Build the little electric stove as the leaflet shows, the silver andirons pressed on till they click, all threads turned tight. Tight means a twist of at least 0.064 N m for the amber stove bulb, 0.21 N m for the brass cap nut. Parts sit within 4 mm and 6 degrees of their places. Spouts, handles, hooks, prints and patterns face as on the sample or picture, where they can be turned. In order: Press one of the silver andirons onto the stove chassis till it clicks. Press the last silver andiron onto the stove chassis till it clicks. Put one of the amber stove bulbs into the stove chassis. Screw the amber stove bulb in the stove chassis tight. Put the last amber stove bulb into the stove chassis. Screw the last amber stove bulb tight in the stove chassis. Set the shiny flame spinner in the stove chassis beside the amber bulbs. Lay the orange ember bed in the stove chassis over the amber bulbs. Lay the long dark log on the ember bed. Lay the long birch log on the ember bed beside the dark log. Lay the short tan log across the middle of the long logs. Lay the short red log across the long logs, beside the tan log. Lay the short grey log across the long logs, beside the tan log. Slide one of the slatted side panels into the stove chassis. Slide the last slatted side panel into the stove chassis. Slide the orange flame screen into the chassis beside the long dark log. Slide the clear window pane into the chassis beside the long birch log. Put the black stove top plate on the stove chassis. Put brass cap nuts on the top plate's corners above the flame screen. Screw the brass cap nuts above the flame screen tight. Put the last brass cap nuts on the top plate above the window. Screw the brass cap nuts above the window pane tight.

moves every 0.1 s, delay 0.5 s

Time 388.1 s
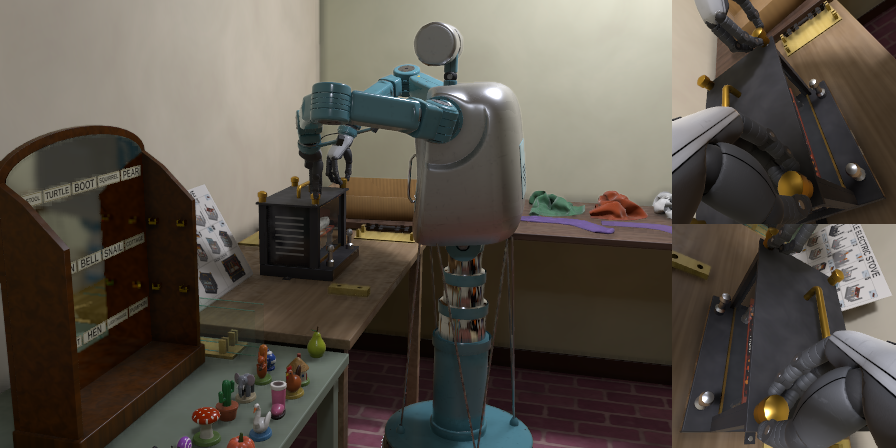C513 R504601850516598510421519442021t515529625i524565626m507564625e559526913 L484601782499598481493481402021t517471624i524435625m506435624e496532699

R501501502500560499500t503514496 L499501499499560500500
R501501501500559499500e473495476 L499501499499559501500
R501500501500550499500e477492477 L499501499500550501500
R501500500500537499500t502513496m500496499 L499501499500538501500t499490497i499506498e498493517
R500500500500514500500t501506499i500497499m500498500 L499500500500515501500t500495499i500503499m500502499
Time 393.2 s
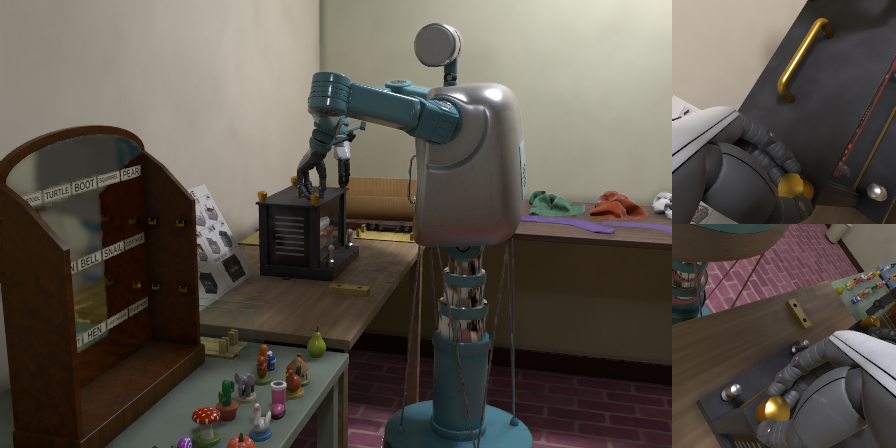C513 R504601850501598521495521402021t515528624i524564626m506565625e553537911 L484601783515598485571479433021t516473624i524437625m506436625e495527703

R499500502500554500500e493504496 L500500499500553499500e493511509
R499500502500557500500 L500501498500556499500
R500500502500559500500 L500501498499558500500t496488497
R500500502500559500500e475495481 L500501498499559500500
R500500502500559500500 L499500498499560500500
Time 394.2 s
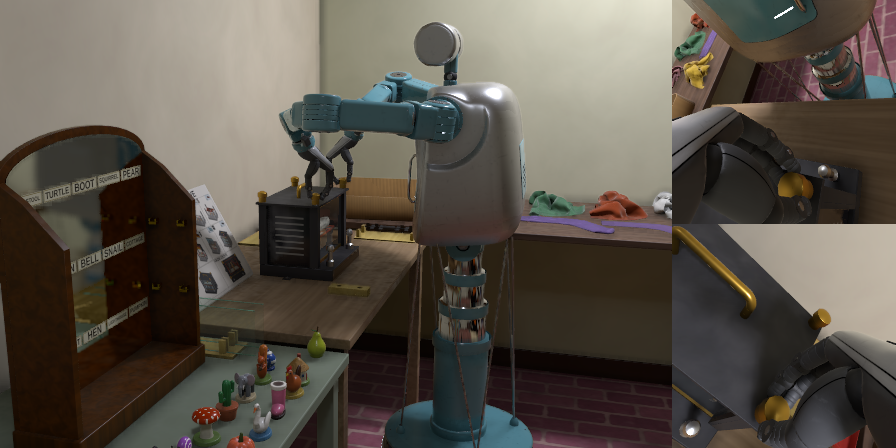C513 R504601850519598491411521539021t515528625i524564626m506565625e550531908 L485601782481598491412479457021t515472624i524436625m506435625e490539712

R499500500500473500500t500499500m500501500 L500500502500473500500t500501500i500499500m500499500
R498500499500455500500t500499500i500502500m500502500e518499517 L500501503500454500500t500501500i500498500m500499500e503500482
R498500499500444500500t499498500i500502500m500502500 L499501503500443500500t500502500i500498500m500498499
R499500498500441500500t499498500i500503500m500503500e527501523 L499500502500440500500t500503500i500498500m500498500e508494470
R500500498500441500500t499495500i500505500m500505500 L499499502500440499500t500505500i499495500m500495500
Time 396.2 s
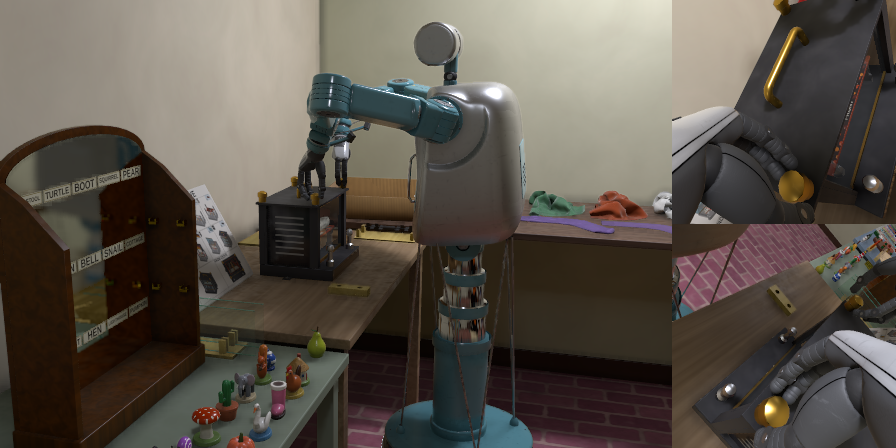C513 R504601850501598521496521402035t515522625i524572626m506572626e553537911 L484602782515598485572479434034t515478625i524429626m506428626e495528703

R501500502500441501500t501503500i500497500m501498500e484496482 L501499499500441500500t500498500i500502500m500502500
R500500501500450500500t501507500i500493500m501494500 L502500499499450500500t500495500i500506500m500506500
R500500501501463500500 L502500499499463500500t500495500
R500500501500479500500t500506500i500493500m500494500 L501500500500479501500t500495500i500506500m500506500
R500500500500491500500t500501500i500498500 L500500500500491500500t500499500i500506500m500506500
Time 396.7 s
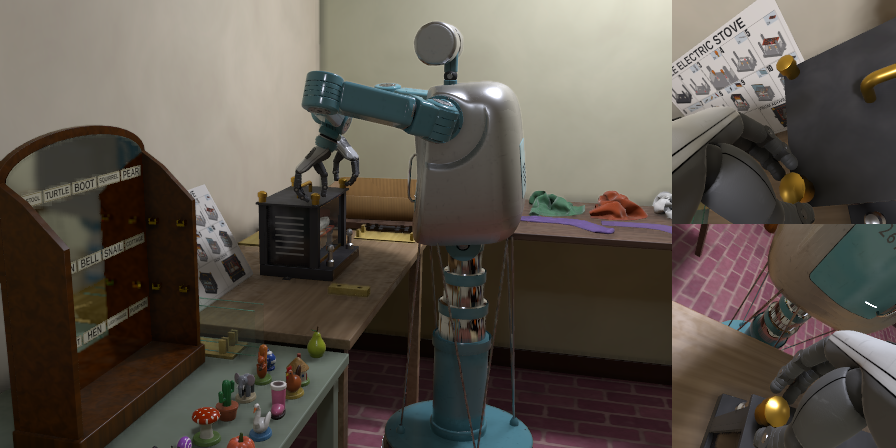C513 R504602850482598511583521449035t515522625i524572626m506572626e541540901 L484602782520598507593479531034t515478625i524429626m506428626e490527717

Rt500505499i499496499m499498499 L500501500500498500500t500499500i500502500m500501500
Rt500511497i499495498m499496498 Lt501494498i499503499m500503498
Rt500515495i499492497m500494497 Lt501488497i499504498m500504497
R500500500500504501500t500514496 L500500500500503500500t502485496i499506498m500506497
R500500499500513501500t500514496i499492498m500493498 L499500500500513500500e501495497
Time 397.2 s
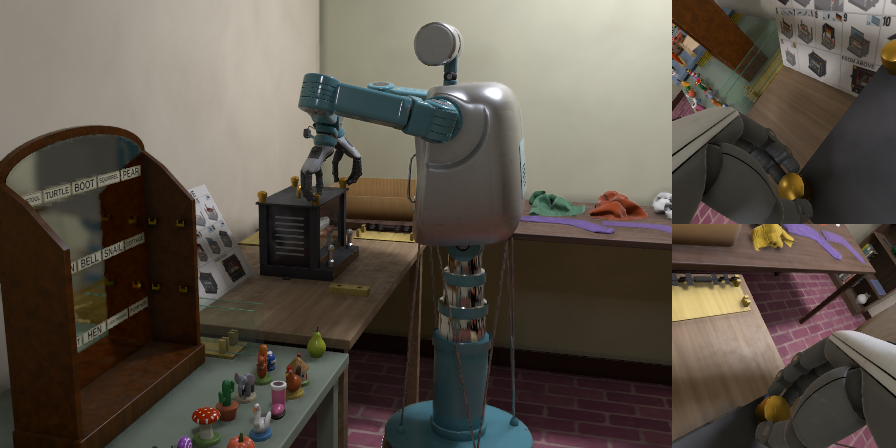C513 R505601850480598495596521521024t516527625i524566626m507566626e536539895 L484601782510598518545479587025t515474625i524435626m506434626e488529727

R500499499500526500500 L499500500500526500500m500506498
R500499498500541500500t501514496e508501510 L498500501500541500500t501487497i499506498
R500500498500553500500 L498500502500553500500t500487497
R499500498500558500500e517499518 L498500502500558500500e507497470
R498500498500559500500 L499500502500559500500
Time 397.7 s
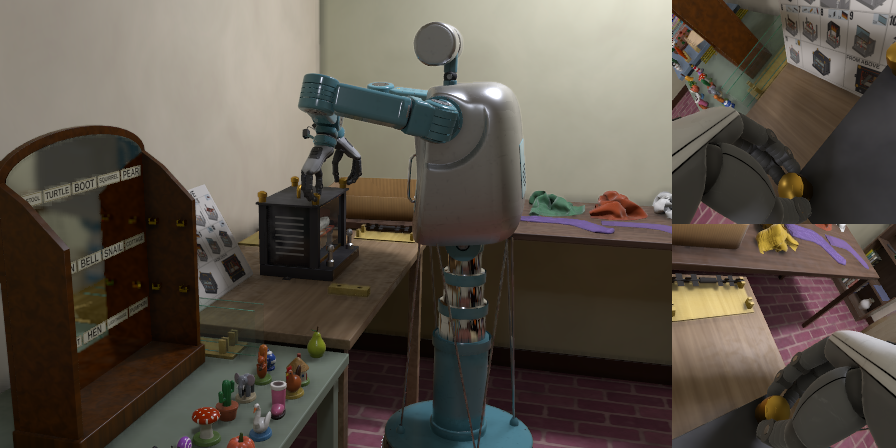C513 R504602850480598496595521521021t516528624i524564625m507565625e536539895 L484601782509598518545479587022t515472624i524436625m506435625e488529727

R498500498500559501500e523495521 L500500502500559500500
R498500499500559501500 L500500501500559499500
R497500499500559500500e516498512 L500500501500559499500e511504469
R497500500500558500500e523491516 L501500501500558500500
R497499501499555501500 L501500501501555500500
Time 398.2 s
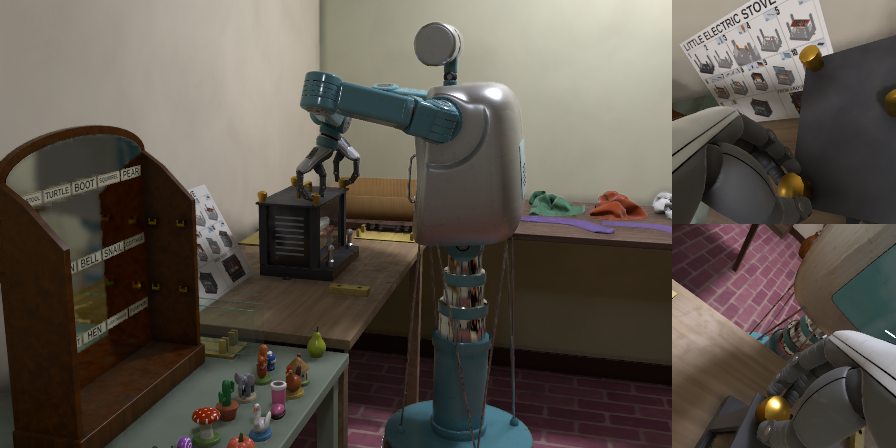C513 R505602850482598511584521451021t515528624i525564626m506565625e541540901 L484602782520598507592479533021t516473624i524437625m506436625e490527718

R498499501499553501500 L500500501501553499500
R498500501500552500500e512487505 L500500500500552499500
R498500501500552500500 L501500500500551500500t498487496
R498500501500551499500 L501500500500551500500
R498500502500551499500e499501499 L501500500500551499500e492511513
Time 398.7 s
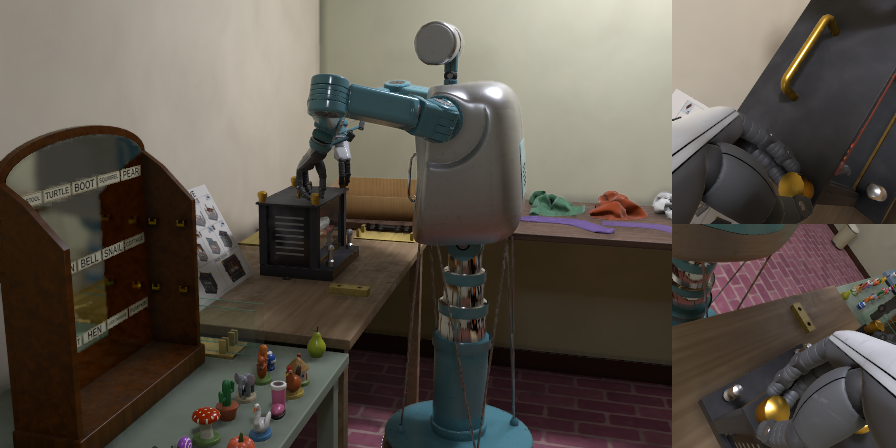C513 R504602850501598522499522402021t515528624i525564626m506565626e552537910 L484602783515598486574479436021t517472624i524436625m506436625e495529703

R499500502500553500500t503515496i498492498m500493497 L501500499499553499500
R499500502500556500500 L501500499499556500500
R499500502500559500500 L501500499499558499500t497489497i499508498e489508527
R500500502500560500500e475494481 L500500499499559499500
R501500502500560500500 L500500498499559499500
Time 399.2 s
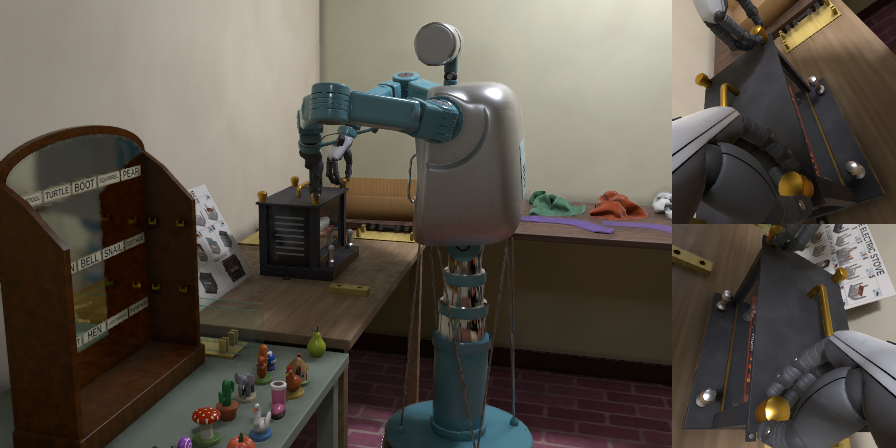C513 R504602850517598512421521442021t515528624i525564626m506565626e558532913 L484602782498598479493479402021t517471624i524436625m506436625e495533701

R501500502500559500500e473496476 L500500498500559500500e493502529
R501500501500554500500e477492477 L500500498499555500500
R501499501500543500500 L499500499499543500500
R500499501500524500500t501509498i499495499m500496499 L499500500499524500500t499493498i499504499m500504499
R499500500500500500500t500502500i500499500m500499500 L500500501499500500500t500499500i500501500m500501500
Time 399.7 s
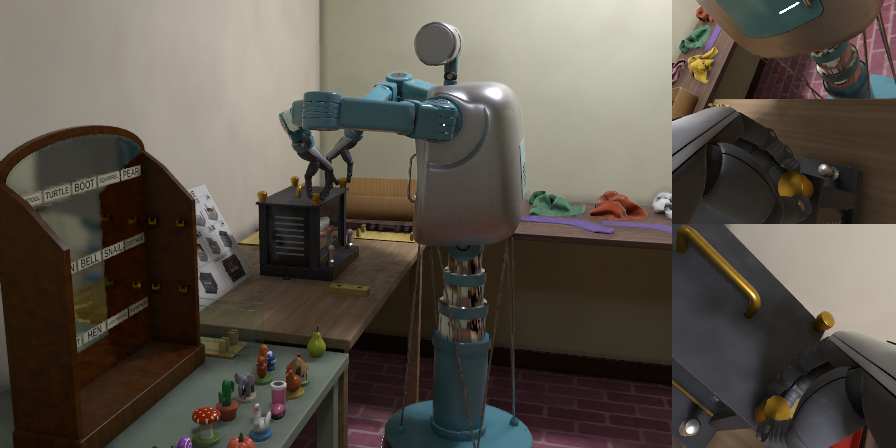C513 R504602850519598492409521536021t516528624i524564626m507565625e551532908 L484602782481598490414479453021t516471624i524435625m506435625e490538712

R499500500500477500500t500499500i500501500m500501500 L500500501499477500500t500501500i500499500m500499500
R498500499500458499500t500499500i500502500m500502500 L500500502500457500500t501501500i500498500m500499500e503498483
R498500498500446499500t500499500i500502500m500502500 L500500503500446500500t501502500i500498500m500498500
R499500498499441500500t500498500i500503500m500503500e526501522 L500500503500442500500t501503500i500498500m500498500
R500500499499441500500t499495500i500506500m500505500 L499500502500441500500t500504500i499495500m500496500
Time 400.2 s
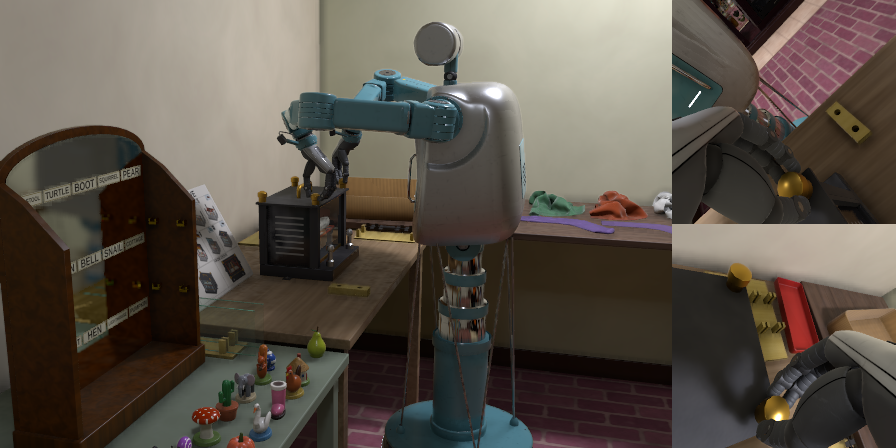C513 R504602850507598481463521591021t516528625i524564626m507565625e541530899 L484602782481598507407479530021t515471624i524436625m506434625e487539723

R500500499500441500500t499496499 L499500501500441500500e510492472
R500500498500442500500 L499500501501441499500t500502500i499497500
R501500498500443501500 L498499501501443499500
R501500499500445501500t500501500i499500499e509503506 L498500501500446499500t500501500i500501500e509485484
R501500499500447500500t500501500 L498500501500448500500
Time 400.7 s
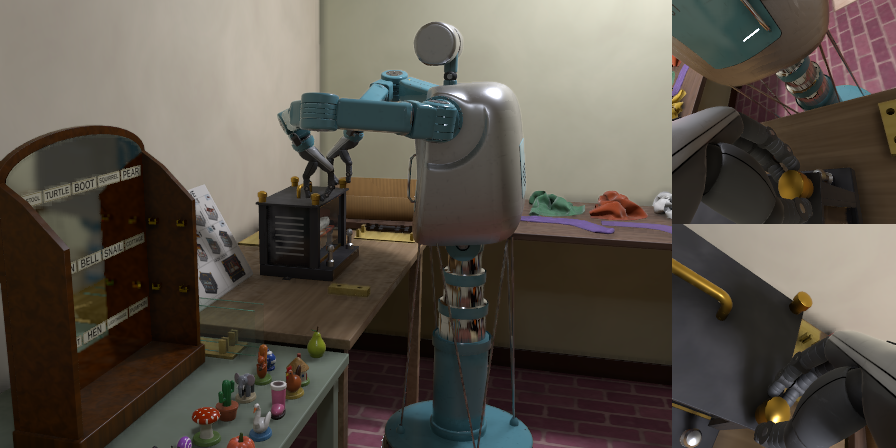C513 R504602850519598491412521543027t516525625i525567626m507567626e549530907 L484602782480598492410479461027t516474624i525432626m506432626e489538714

R500500499500448500500 L499500500500448500500
R501500499500448500500 L499500499501448500500
R502500499500448500500 L498500499501448500500
R502500500500447500500 L498500499500446500500
R502500500500444500500e478509486 L498499499500444500500
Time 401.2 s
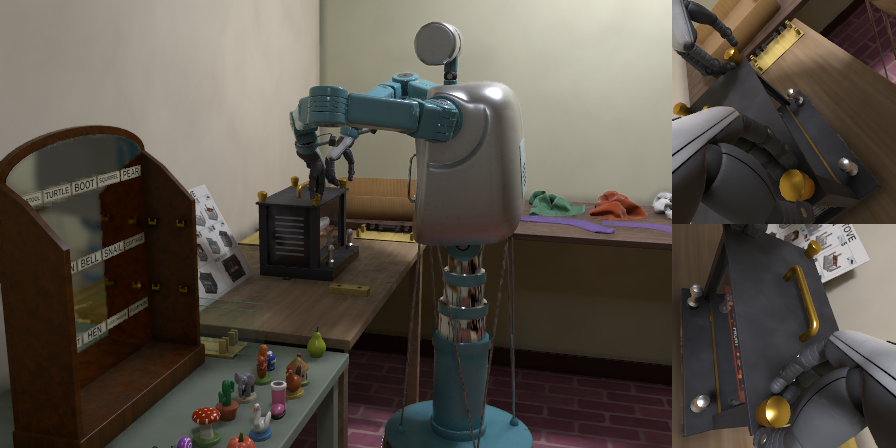C513 R504602850518598511417521448035t515522624i524572626m507572626e558532914 L484602782497598479487479403034t515477624i524428626m506428626e494533702

R502500500500441500500 L499499499500441500500
R502500501500440500500e475504480 L499500499501440500500e491496530
R502500501500441500500 L500500499500441500500
R501501502500441500500e478500479 L500500498500441500500
R501501502500441500500 L501500498500441500500e493500534
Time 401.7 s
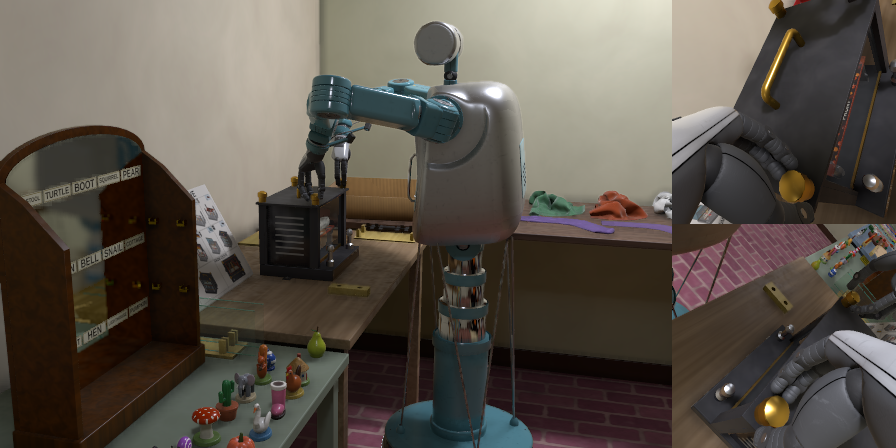C513 R504602850502598521492521403034t515522624i524572625m507572626e553538911 L484602782515598485570479432034t515477624i524429626m506428626e495529702

R500500502501441501500 L501500498500441500500
R500499502500448501500t500504500i500496500m500494499 L501500499500448500500t500495500i500506500m500506500
R500500501500460500500 L501501499500460500500
R500500501500476500500t500504500i500496500m500495500e495497494 L501500499499475501500i500506499m500506499e500501510
R500500500500489500500t500503500i500496500m500496500 L501500500499489500500t500501500i500506499m500506499
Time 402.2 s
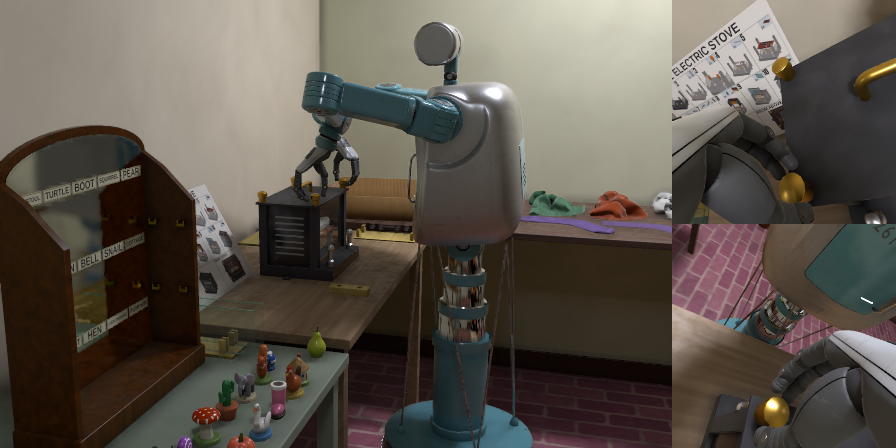C513 R505602850483598511581520445034t515522624i524572625m507572626e541540902 L484602782520598506594479527034t515477624i524429626m506428626e490528717

Rt500503500i500496500m500496500 L500500500i500505500m500506500
Rt499498500i500496500m500501500 Lt500497500i499500500m500501500
Rt499501500i500501500m500499500 Lt501491498i499501499m500502498
R499501500500502500500t500506499i500499500m500496499 L500500501501502500500t501486497i499503499m500503498
R499501499500511500500t501511498i499496499m499494498 L499500501500511500500t501486496i499506498m500505497
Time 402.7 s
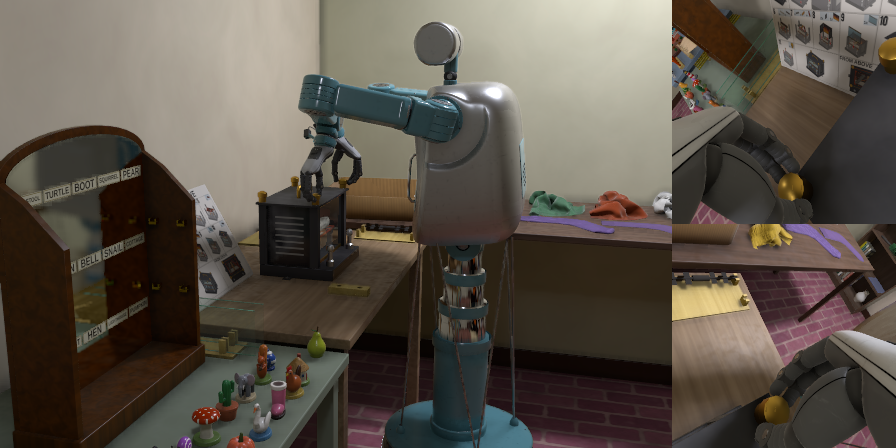C513 R505602850480598495596521520026t516526624i524568625m507566625e536540895 L484602782510598518546479586025t515474624i524435625m506434626e488529727

R500500499500523500500t501509498 L499500500500522500500t501487497i499507498m500507498
R500500499500539500500e507502509 L498500501500538500500e502495485
R500500498500551500500m500495498 L498500501501551500500
R499500498500558500500t501509498e516499517 L499500502501558500500e507496471
R498500498500559500500t501510497i500494498m500494498 L499500502500559500500
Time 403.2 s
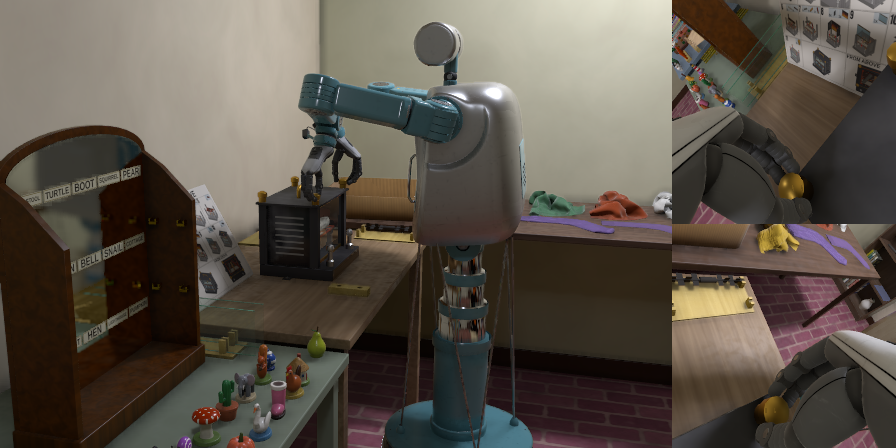C513 R505602850480598495595521522024t515526624i524566625m507565626e536539895 L484602782510598518544479587022t515473624i524436625m506435625e488529727

R498500498500559500500 L500500502500559500500
R498500499500559500500t500511497m500493498e524495521 L500500502500559500500e509503466
R498500500500559500500t501512497m500493498 L500500502500559500500
R497500500500558500500 L501500501500559500500
R497500500500556500500i498494499e521490514 L501500501500556500500e507503480
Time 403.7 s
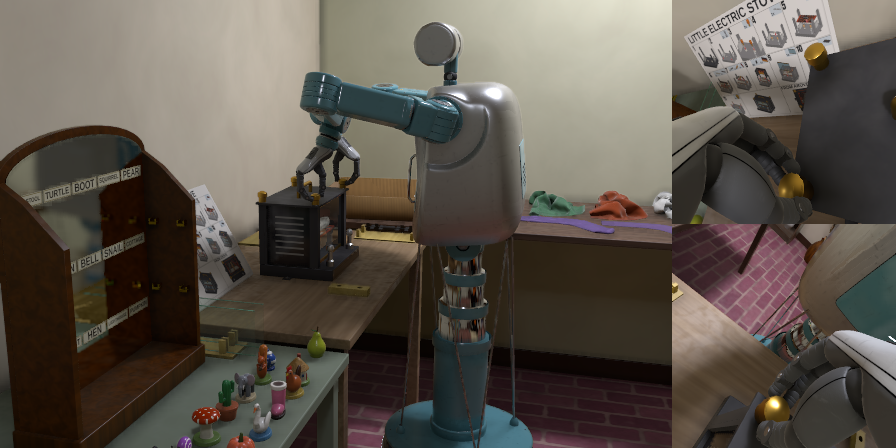C513 R504602850482598510586521454022t515528624i523565625m506565625e540540901 L484602782520598508591479537021t516473624i523437625m506436625e490527718

R498500501500553500500 L501500500500553499500
R498500501500552500500 L501500500500552499500t498487497
R498500501500551500500 L501501500500551499500
R499500502500552500500 L501501500500551499500
R499500502500553500500 L501501499500553499500
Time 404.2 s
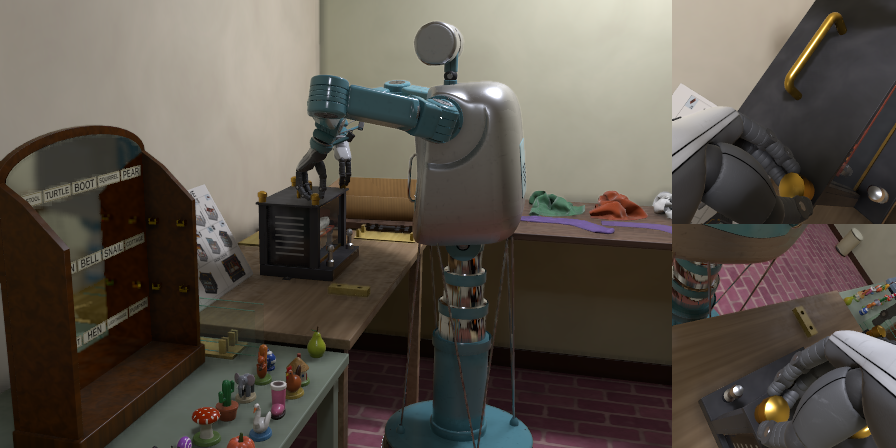C513 R504602850500598521503521402022t515528624i524564625m506565625e552538910 L484602783516598486577479439021t517473624i524436625m506436625e495529703

R499500502500555500500e494501496 L501501499500554499500e491510516
R499500502500557500500 L501501499499556500500t497488496
R500500502500559500500 L501500498499558500500
R500500502500559499500e475496482 L500500498499560499500e489508531
R500500502500559499500 L500501498499560499500
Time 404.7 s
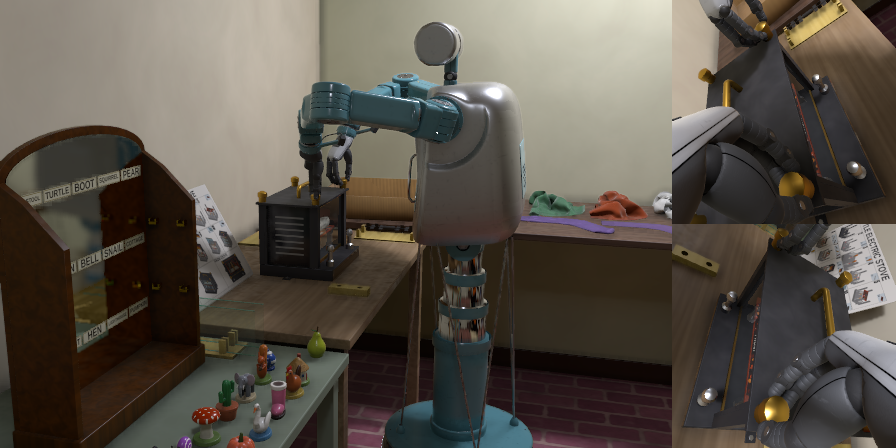C513 R504602850516598513423521440022t515528624i524565625m506564625e558533914 L484602783499598479497479402021t517472624i524436625m506436625e495533701

R501500502500560500500e473497477 L500500498499560500500t497489497
R501500501500556500500e476493476 L499500498499555500500e494500529
R501500501500544500500 L499500499499544500500
R501500500500526500500t500508498i500496498m500495498 L499500499499527500500t498493498i500505499m500505498
R500500500500502500500t500502500i500499500m500499500 L500500501499502500500t500498500i500501500m500501500
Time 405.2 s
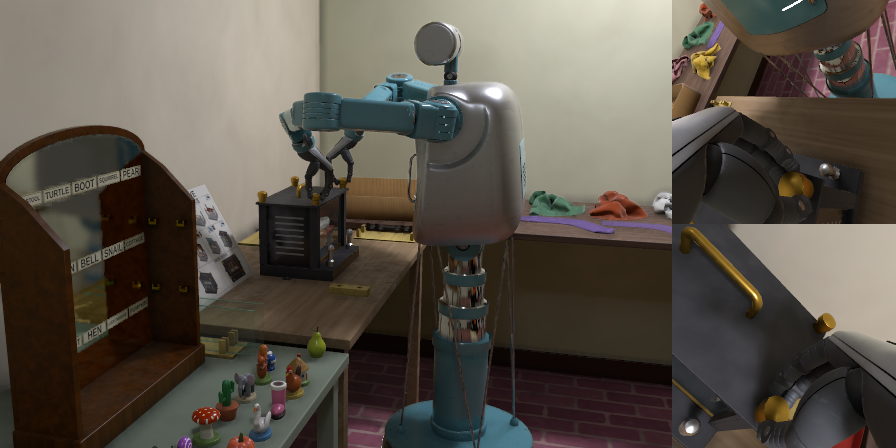C513 R504602850520598493408521534022t515528624i524565625m506564625e551533909 L485602782482598490415479451021t516471624i524435625m506435626e490538711

R499500500500479500500t500499500i500501500m500501500 L500500501499479500500t501501500i500499500m500499500
R498500499500459500500t500499500i499502500m500502500e516497515 L500500502499459500500t501501500i499498500m500499500e503499483
R498500498500447500500t500498500i500502500m500502500 L500501502499447500500t501502500i499498500m500499500
R499500498500442500500t500498500i500503500m500503500e526500522 L499500503500441500500t500503500i500498500m500498500e507496472
R500500498500441500500t500495500i500505500m500505500 L499500502500440500500t500504500i500496500m500497500
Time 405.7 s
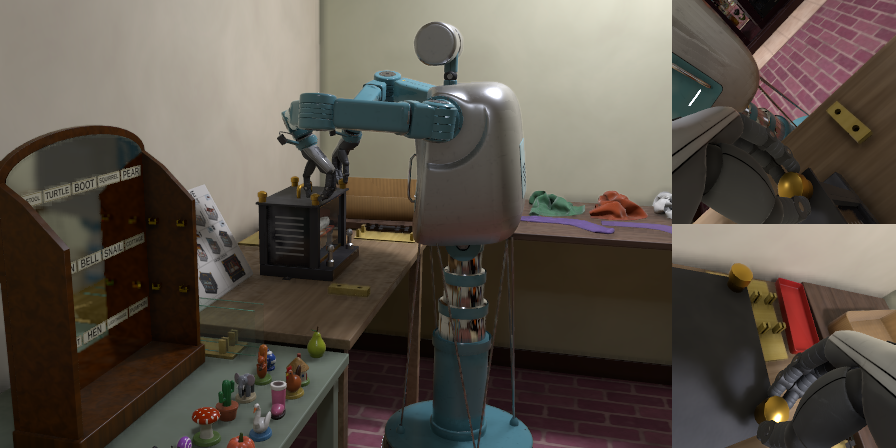C513 R504602850507598481463521591022t515528624i524564625m506564625e541531899 L484602782480598507407479530021t515472624i524436625m506435626e487539723

R500500498500441500500t500497500 L499499502500440499500m500497500e510492471
R500500499500441500500 L499500501501442499500
R500500499500443500500e515502510 L498500501501444500500
R500500499500445500500 L499500501500446500500m500500499
R500500498500447500500 L499499501500447500500e507484489
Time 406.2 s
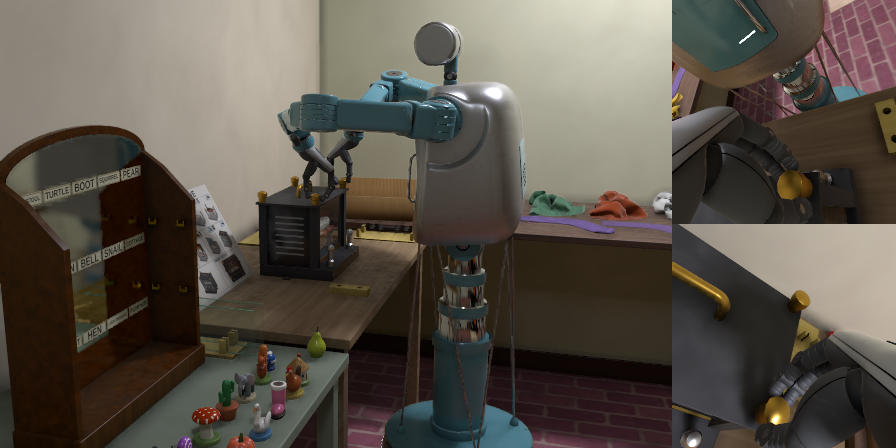C513 R504602850518598490413521545027t515525624i524567625m506567626e549531907 L484602782480598492410478463027t516474624i524432626m507432626e489539714

R501500499500448500500 L499499500501448500500
R502500499500448500500 L498500500501448499500t500501500
R502500499500448500500 L498500499501448499500
R502501500500447500500 L498500499500447500500
R502501500500444500500e478509486 L499500499500444500500
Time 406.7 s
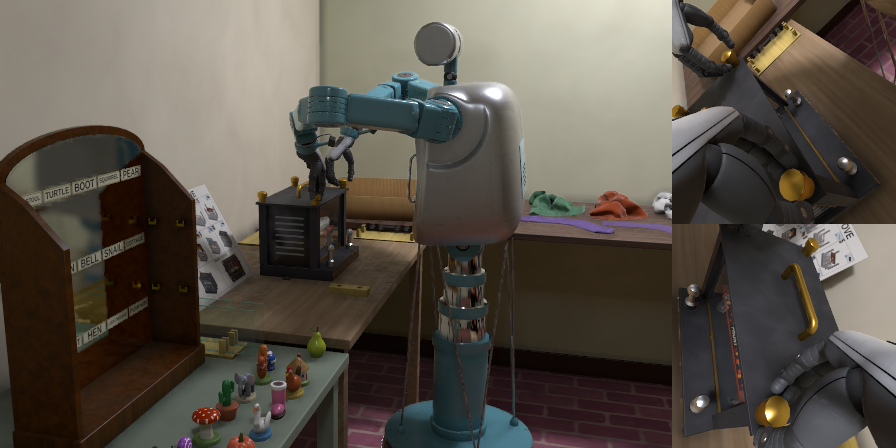C513 R504602850518598511416521449034t515522624i523571625m506571626e558532914 L484602782496598479485478404033t515477624i524429626m507429626e494534702

R502500500500442500500 L499500499500441500500
R502500501500441500500e476504481 L499500498500440500500
R501500502500440500500 L499500498500441500500
R501500502500440500500 L500500498500441500500e491498534
R501500501500441500500 L501500499500441500500
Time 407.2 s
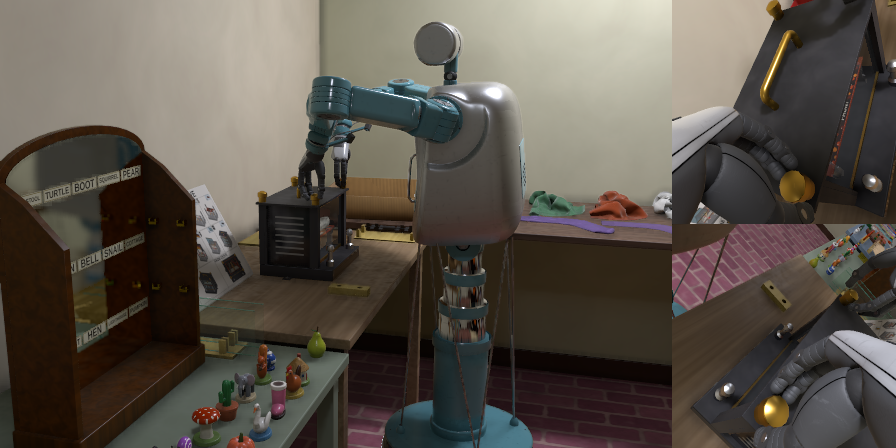C513 R504602850502598521491521403034t515522624i523571625m506571626e553538911 L484602782515598485568479430034t515478624i524429626m507429625e495529702

R501500502500441501500e483496481 L501500499500441501500e494501532
R500501502500447501500t500506500i500495500m500494500 L501500499500446501500t500496500i500506500m500505500
R500500501501459500500 L501500499500459500500
R500500500501474500500t500506500i500495500m500494500 L501501499500474500500t500496500i500506500m500505500
R500500500500488500500t500505500i500495500m500494500 L500500500500488500500t500497500i500506500m500505500
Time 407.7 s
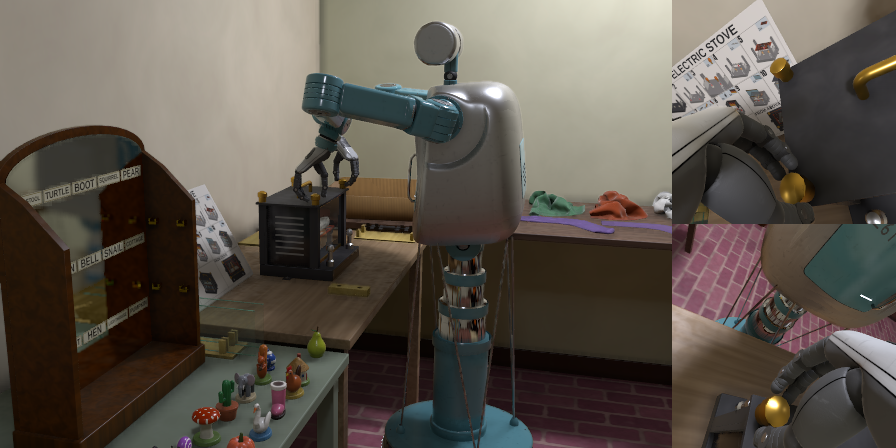C513 R504602850483598512580520444034t515522624i523571625m506571626e542541902 L484602782521598505595479525034t515478624i524429626m507429625e490528716

Rt500499500i500495500m500499500 L500500500t500501500i500506500m500505500
Rt500503499i500499500m500498499 Lt500501500i500502500m500501500
Rt500509498i500498499m500496498 Lt500495499i499503499m500502499
Rt501513496i499496498m500494497 Lt501488498i499504498m500503498
Rt500510498i499496499m500495498 Lt501486497i499506498m499505498
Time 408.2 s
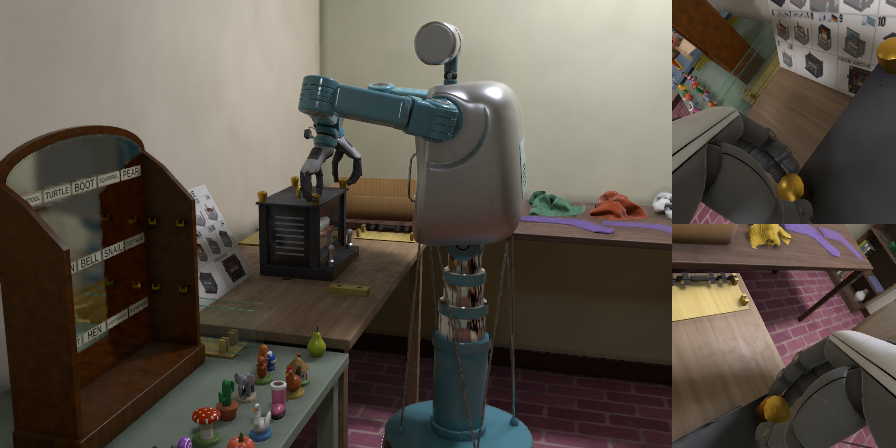C513 R504602850480598496596521520025t515527625i524567625m506566626e536540895 L484602782510598518547479586026t515475624i524434626m506434625e488530727

Rt500510498i499495499m500494498
L501500501t501487497i499508498m500507498
hold
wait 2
R500500500500511500500 L500501501500510500500
R500500499500523500500 L499501501500523500500e502494495
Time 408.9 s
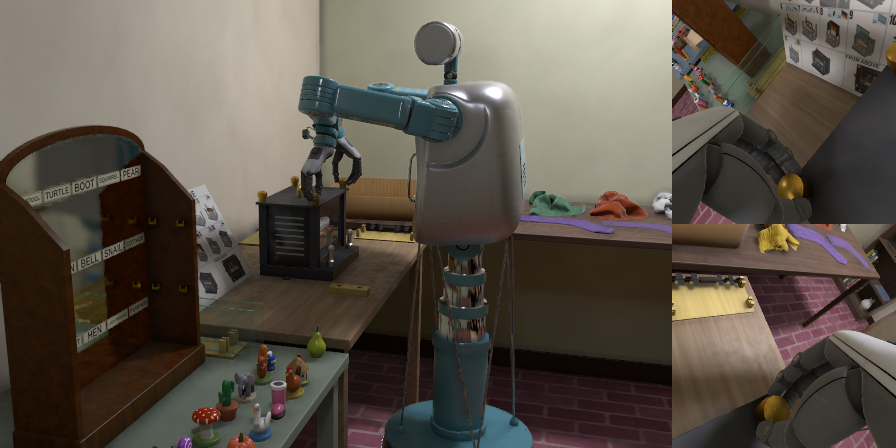C513 R505602850480598495595521523022t516528625i524565625m507565625e536540895 L484602782509598519544479587022t515473624i524437626m506436625e488530727

R500500499500539500500 L499501502500539500500
R499500498500551500500e511501514 L499501502500552500500
R499500498500558500500 L499501502500558500500e505500471
R498500498500559500500t502511497 L500501502500559499500
R498500499500559501500t502512497e522498521 L500501502500559499500e508499466
R498500499500559501500t502513496i499494498m499493497 L501501502501559500500
R498500500500559500500t502514496m499492497e523493518 L501501502501560500500
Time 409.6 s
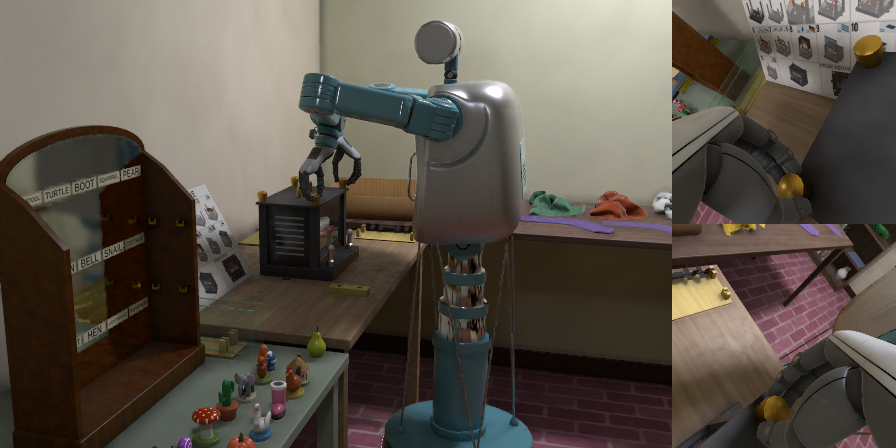C513 R505602850479598502598521493022t515528625i524565625m507565626e537541897 L484602782514598515568480570021t515473624i524437626m507436625e489528725

R497500500500558500500 L501501501500559500500
R498500500500556500500 L501501501500556500500
R498500501499553500500e518488510 L501501501500553500500e503504489
R498500501499552500500 L501501500500552500500
R498500501500552500500 L501501500500551500500
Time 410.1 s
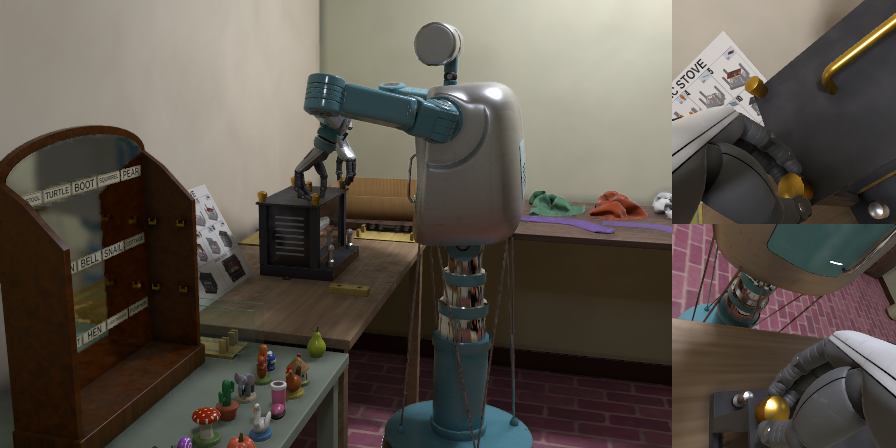C513 R504602850491598519542522412022t515528624i524565625m507565626e547540907 L484602783520598495595479476021t516473624i524437626m507436625e493529709

R498500501500552500500 L501501500499552500500
R499500501500553500500e501503501 L501501499499553500500
R499500502500554500500 L501501499499554499500
R499500502500557500500 L501501498499556499500e490509521
R499500502500559500500 L500501498500559500500
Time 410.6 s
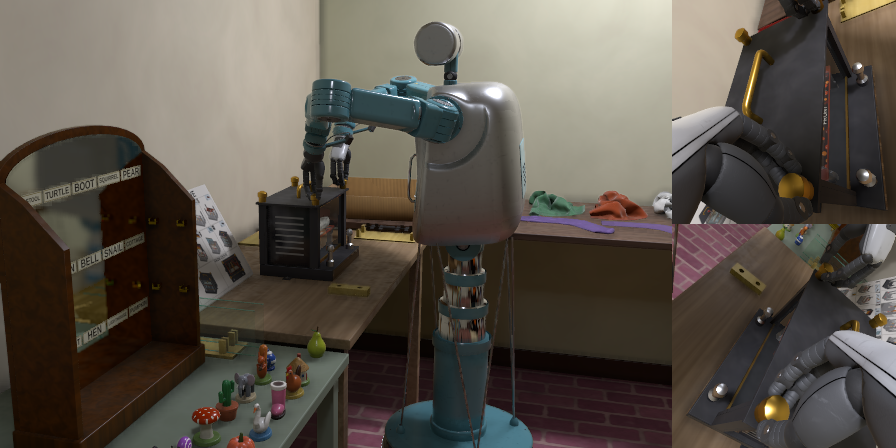C513 R504602850511598518450521416021t516528624i524565625m506565625e557534913 L484602783506598480532480407021t516473624i524437626m507436625e496531700

R500500502500560500500e476494483 L500501498500560500500
R500500502500559500500 L500501498499560500500
R501500502500559500500e473494476 L499501498499560500500e492501533
R501500502500556500500e476495477 L499501498499556500500t498487497
R501500501500544500500 L498500499499544500500
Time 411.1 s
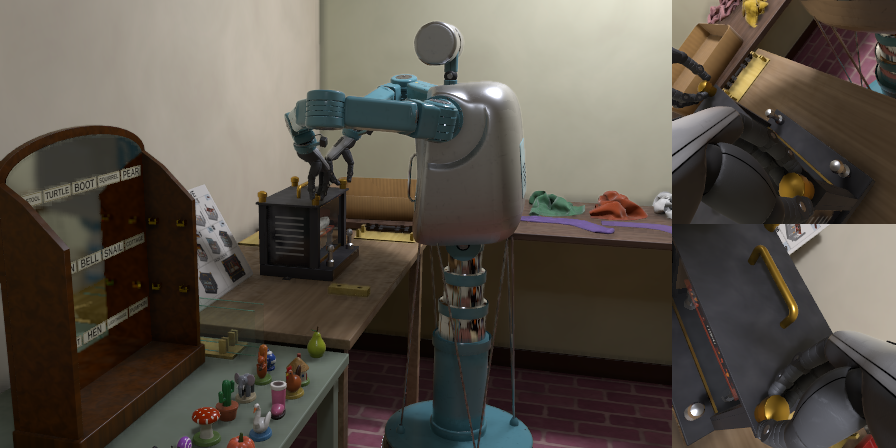C513 R504602850521598502403521493021t516528624i524565625m506565625e556534912 L485602783488598483443479420021t517473624i524437626m507436625e492537706

R500500500500527500500t500509498i499496499m500496499 L498500500499527501500t498492498i499505499m500504499
R499500500500502500500t500502500i500499500m500499500 L499501501499503501500t500498500i500501500m500501500
R498500500500479500500t500499500i500501500m500501500e507496506 L499501502499480501500t501501500i500499500m500500499
R498500499500459500500t500499500i500502500m500501500 L499501502500459500500t501502500m500499500
R498500499500447499500t500499500i500502500m500502500 L499501502500446500500t501502500i499499500m500498500e505498475
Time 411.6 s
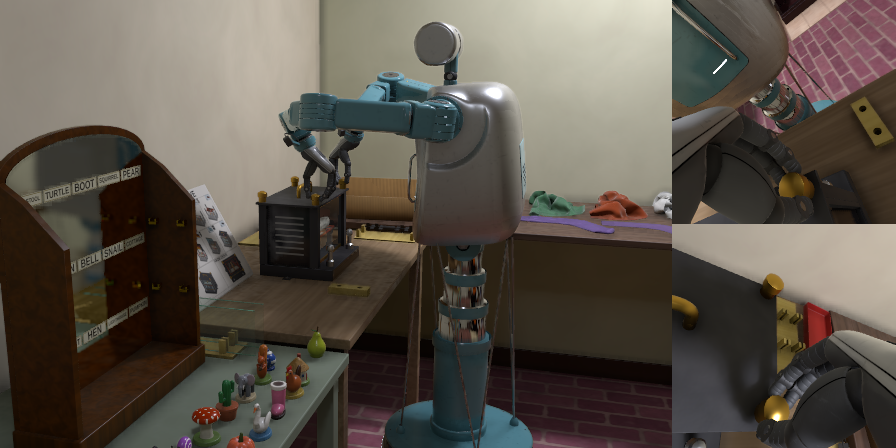C513 R504602850511598483445521581021t516528624i524565625m506564625e543532902 L485602782480598503403480509021t517473624i525437626m507436625e488539720

R499500499500442499500t500498500i500503500m500503500 L499500502500441500500t500503500i499498500m500498500
R500500498499441500500t500496499i500504500m500506499e528503523 L499499502499440500500t499505500i499493499m500494500
R500500498499441500500m500504499 L498499502500440500500t499503500i499493499e510493471
R500500498500441500500t499498500 L498499501500442500500t499501500i500495499m500497500
R500500498500443500500i500501500 L498499501501444500500t499500500i500499500e511486477
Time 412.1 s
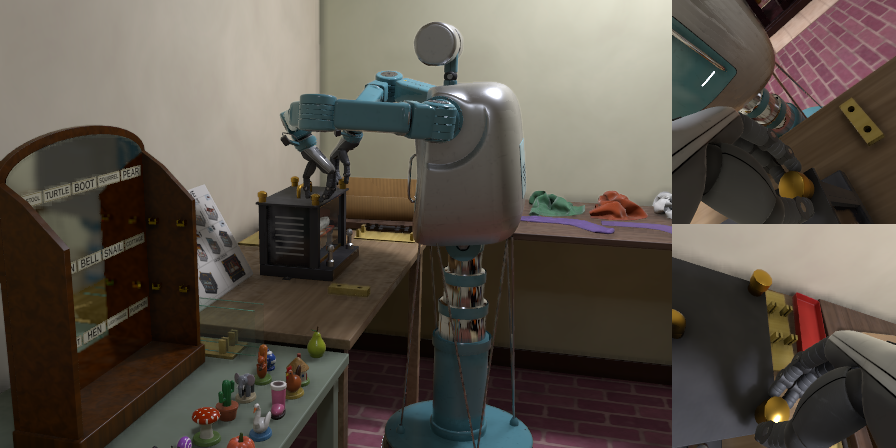C513 R504602850513598484439520577025t516526625i524566625m506566626e544531902 L485602782479598501402479503025t517474625i525434626m507434625e488540720

R501501499500445500500 L499501501501446499500i500501500
R500500499499447500500 L498500501501447499500
R501500499499448500500 L499500500500448499500i500501500
R502500499500448501500e492506496 L499500499500448500500
R502500500500448501500 L498500499500448500500
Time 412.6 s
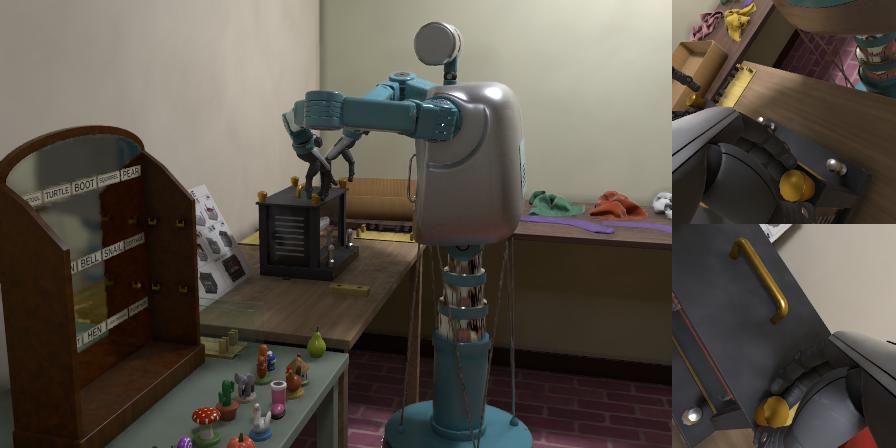C513 R504602850521598503403522485034t516522624i524571625m506571625e556532912 L484602783488598482449478416036t516478625i524427625m507428626e492537705

R501500500500447500500 L498499499500447500500
R502501500500444500500 L498500499500444500500
R502500500500441500500e476507483 L498500499500441500500
R502500501500441500500 L499500499501440500500
R502500501500441500500 L500500498500441501500
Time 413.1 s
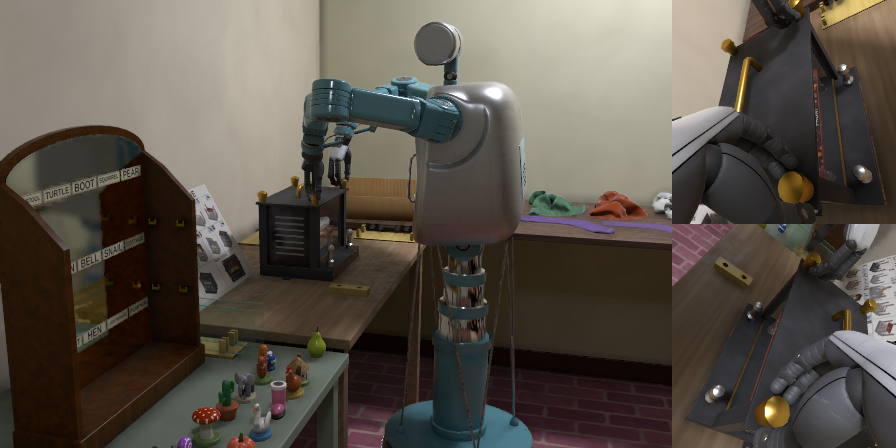C513 R504602850510598519456521413034t515522625i524571625m506571625e557536913 L484602782508598480538479410035t516478625i524428625m507428626e496530700

R501500501500441501500e477502479 L500500498500441500500e491498534
R501501502501441501500 L500500498500441500500
R500500502501441501500e483496481 L501500498500441500500
R500500501500447500500t500506500i500495500m500496501 L502500499500447500500t499494500i500505500m500506500
R500500501500459500500 L502500499499459500500
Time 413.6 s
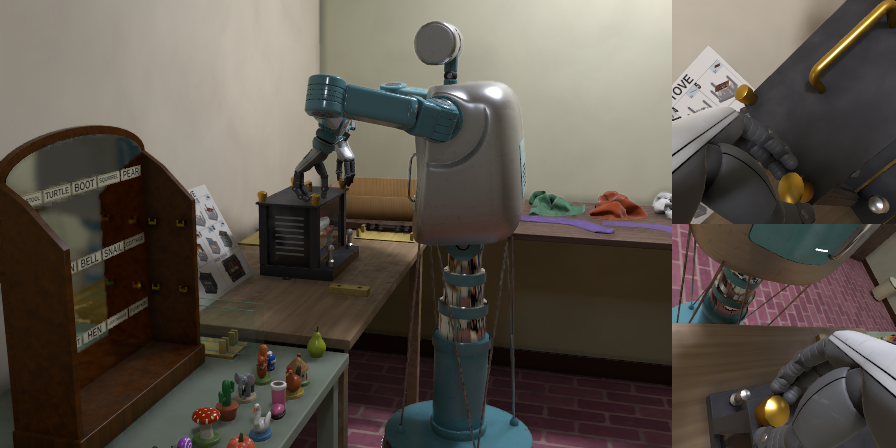C513 R504602850490598518550520416034t515522625i524571625m506571625e546540906 L484602782521598497596479484035t516478625i524428625m507428626e492529709

R500501501500474500500t500506500i500495500m500495500 L501500500499473500500i500505500m500506500
R500500501500488500500t500505500i500495500m500494500 Lt500495500i500505500m500506500
Rt500500499i500499500m500494500 L500500500500497500500t501500500i500505500m500501500
Rt500504498i500498499m500498499 Li500506500
Rt501510498i499497499m500497498 Lt500494498i499502499m499504498
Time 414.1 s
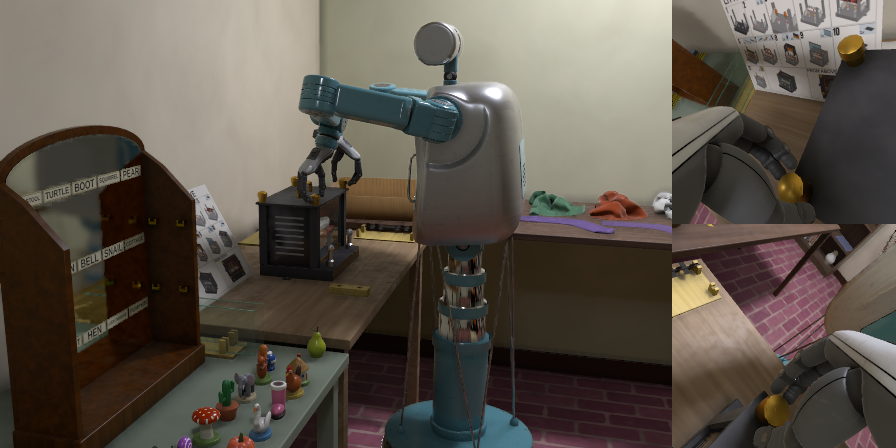C513 R504602850479598500598521499032t515523625i524570625m506570625e537540897 L484602782514598516563479574033t516477625i524429625m507430626e488530724

R499500500500501500500t501511498i499496499 L500501501500501500500t500489497i499503498m499507497
R500500499500510500500 L500501501500510500500t501484496i499505498m499509497e501495499
R501500499500521500500i500495499m500496498e503499504 L499500501500521500500t501490498i499504499m500506498
R500500499500537500500 L499500501501537500500
R500500498500550500500e511500513 L498500501501550500500t500491498
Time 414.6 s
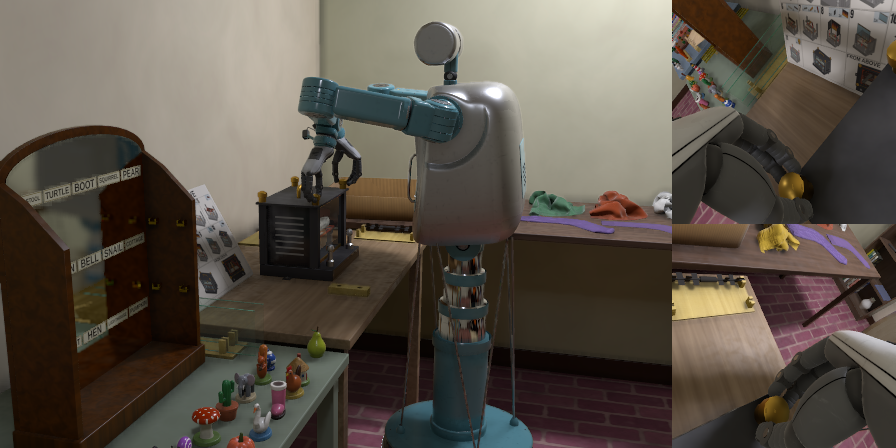C513 R505602850480598495595521523024t515527624i524565625m506565626e536540895 L484602782510598518544480588024t515474625i524436626m507434626e488531727

R500500498500557500500 L499500502500557500500
R499500498500559500500 L499500502500559500500t500489497e508497469
R499500498500559500500t501511497m500496499 L499500502500559500500t499490498
R498500499500559500500t501512497i499495499m500495499e524495521 L500500502500559500500t499489497i500504499
R498500499500559500500t502514496i498494498 L500500502500559500500t500487497i500505499m500506498
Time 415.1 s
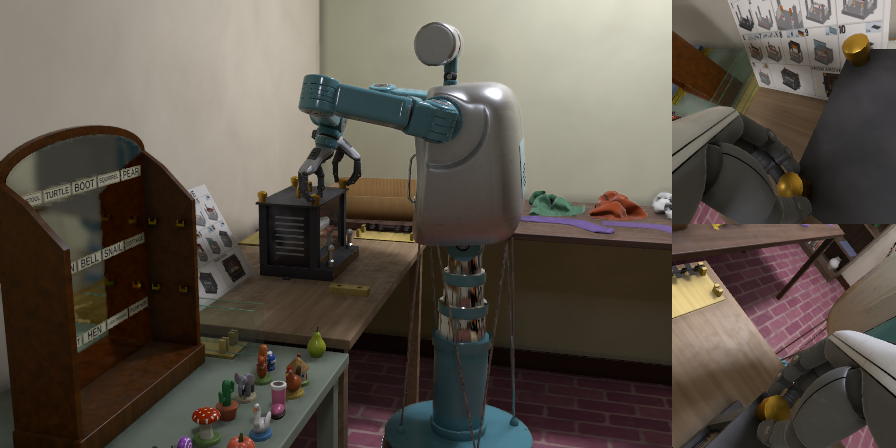C513 R504602850479598503597521485022t515528624i524565625m506565625e537541897 L484602782516598514574479564022t515472624i524436625m506435625e488529725

R498500499500559500500m500494498 L501500501501559500500t500486496
R498500500499556500500e522490514 L501500501500556500500t500485496i499505498m500507498e508503480
R498500500499553500500m500495498 L501500501500553499500
R498500501500552500500 L501501501500552499500t500486496
R498500501500552500500 L501500501500552499500
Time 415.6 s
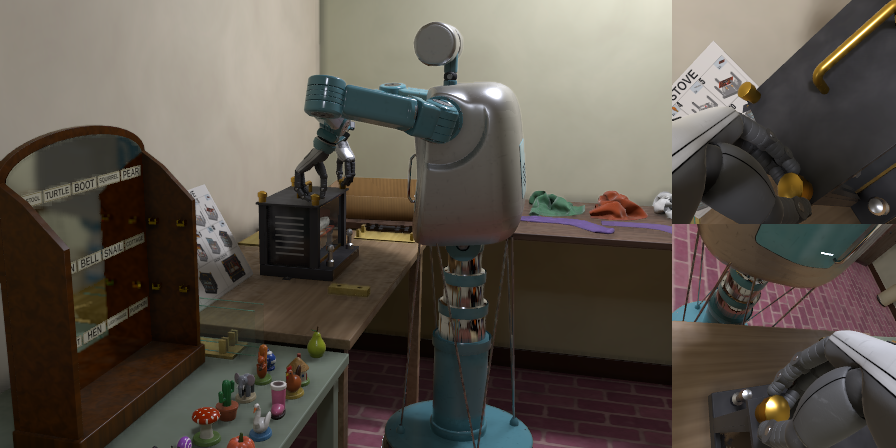C513 R504602850493598520535522409022t515529624i524565625m506565625e547540907 L484602783520598492592479468022t515473625i524436625m506436625e492529709

R498500501500552500500 L501500500500552500500
R498500501500553500500e500498500 L501500500500552500500e493510512
R498500502500554500500 L501500500500554499500
R499500502500557500500 L501500500499556499500
R499500502500559500500 L501500499499558499500t497487496e489509526
